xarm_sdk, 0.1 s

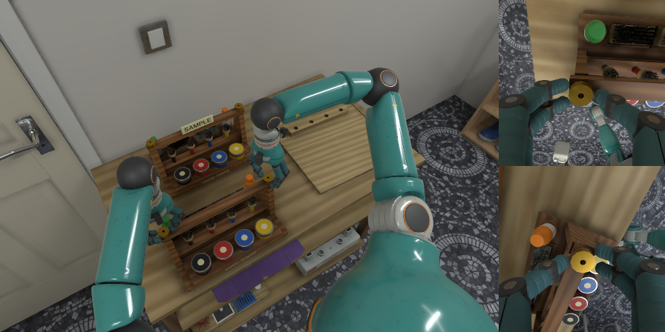R 424 -257 184, -4 -2 -100, -100 8 4, 30, tips 0 -24 146, 12 23 146, -12 23 147. L 571 13 183, -1 -1 -100, -48 -88 1, 28, tips 0 23 145, 12 -22 147, -12 -22 146. Base. Camera 198 233 924, 31 -53 -79, -87 -49 -1
right.set_servo_cartesian([423.9, -256.9, 183.9, 177.6, -1.1, -94.5])
right.set_gripper_position(200)
right.move_thumb(0.0, -23.9, 145.5)
right.move_index(11.5, 22.7, 146.1)
right.move_middle(-11.5, 23.2, 146.7)
left.set_servo_cartesian([571.4, 13.3, 182.6, 179.4, 0.4, -28.5])
left.set_gripper_position(189)
left.move_thumb(0.0, 23.3, 145.0)
left.move_index(11.5, -22.2, 146.6)
left.move_middle(-11.5, -21.7, 146.1)
base.move(0.0, 0.0, 0.0)

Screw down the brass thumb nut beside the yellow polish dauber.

right.set_servo_cartesian([423.3, -255.5, 184.2, 177.6, -1.2, -64.9])
right.set_gripper_position(202)
right.move_thumb(0.0, -23.3, 145.0)
right.move_index(11.5, 22.4, 145.8)
right.move_middle(-11.5, 23.2, 146.9)
left.set_servo_cartesian([572.3, 12.3, 183.1, 180.0, 0.4, 1.5])
left.set_gripper_position(191)
left.move_thumb(0.0, 22.8, 144.9)
left.move_index(11.5, -21.5, 146.6)
left.move_middle(-11.5, -22.4, 147.1)
base.move(0.0, -0.1, 0.0)
